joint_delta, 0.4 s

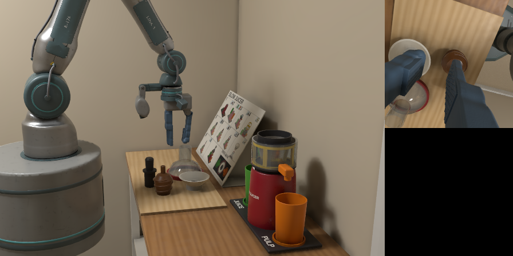R joints 12 15 135 -2 30 -82, 389 -80 198, -1 -2 -100, -95 31 0, 30. Torso joints 326. Camera -261 -1336 610, 48 84 -25, 87 -50 0

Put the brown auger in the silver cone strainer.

R440558563521378541500
